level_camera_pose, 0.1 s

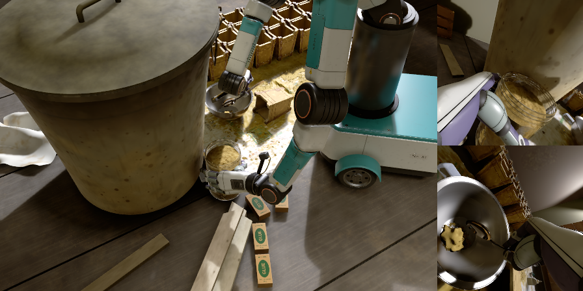R 52 1102 1315, 43 88 21, -16 -15 98, 0, tips 15 41 121, 24 53 121, 6 55 122, -8 29 64, -17 31 56. L -35 1078 933, -24 43 87, 96 0 27, 93, tips 11 16 118, 22 -114 112, 4 -102 123, -12 -97 119, -28 -112 91. Camera 1204, -3 72 69, 100 4 0
R513775579543588521484485598000t500500500i500500500m500500500r500500500l500500500 L491770483476543587596500527093t500500500i500500500m500500500r500500500l500500500

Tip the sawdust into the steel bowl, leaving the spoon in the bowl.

R513775579543588520484485598000t502510496i499494498m500496498r500500499l500500501 Lt499497501i500499500m500501500r500504501
